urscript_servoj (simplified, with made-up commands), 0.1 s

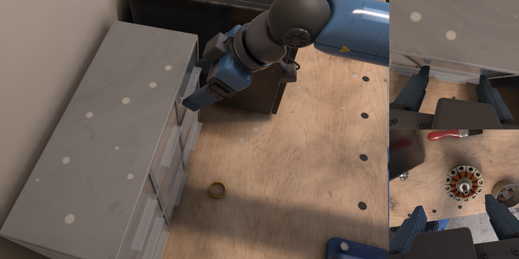R joints 20 49 66 0 -115 -20, 646 -422 264, 0 0 -100, 0 -100 0, 94. L joints 3 57 38 2 -59 -4, 858 251 251, 60 0 -80, 0 -100 0, 75. Torso joints 816. Camera 755 611 737, 15 -48 -87, -97 -26 -3
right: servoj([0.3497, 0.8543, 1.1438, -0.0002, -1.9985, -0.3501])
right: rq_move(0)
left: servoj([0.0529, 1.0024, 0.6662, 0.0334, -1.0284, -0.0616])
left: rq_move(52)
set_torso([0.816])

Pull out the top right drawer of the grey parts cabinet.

right: servoj([0.3514, 0.8500, 1.1548, 0.0006, -2.0040, -0.3514])
left: servoj([0.0542, 0.9070, 0.8600, 0.0342, -1.1232, -0.0604])
left: rq_move(92)
